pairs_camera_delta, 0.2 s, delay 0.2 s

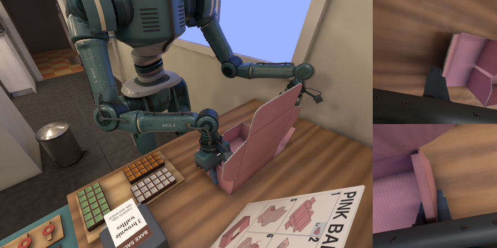R 101 180 574, 20 90 39, -79 38 -48, 9. L 399 -14 746, -22 88 43, -76 12 -64, 0. Base. Camera 514, -3 -80 -60

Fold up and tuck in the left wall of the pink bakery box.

R: position x=-2 y=+7 z=+7 rotation rx=-0.3 ry=-0.4 rz=+1.4 grip=-9 | L: position x=-15 y=+15 z=-7 rotation rx=-10.9 ry=-7.6 rz=+9.8 grip=+28 | base forward=+0 left=+0 turn_left=+0.0
